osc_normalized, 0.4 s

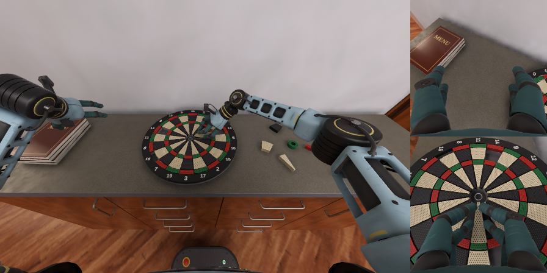R 580 12 70, -1 66 -75, 100 0 -1, 2, tips 19 -10 129, 19 8 128, -19 16 131, -19 -15 131. L 510 435 218, 61 35 -71, 50 -87 0, 112, tips 19 66 131, 19 -66 131, -19 -66 131, -19 66 131. Base. Head 0 47. Camera 134 1 520, 68 0 -73, 0 -100 0

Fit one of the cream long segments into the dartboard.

[-0.004, 0.005, -0.066, 0.000, 0.000, 0.000, 0.98, 0.000, 0.000, 0.000, 0.000, 0.000, 0.000, 0.000, 0.000, 0.000, 0.000, 0.000, 0.000, 0.000, 0.000, 0.000, 0.000, 0.000, 0.000, -1.00, 0.000, 0.000, 0.000, 0.000, 0.000, 0.000, 0.000, 0.000, 0.000, 0.000, 0.000, 0.000, 0.000, 0.000, 0.000, 0.000, 0.000]
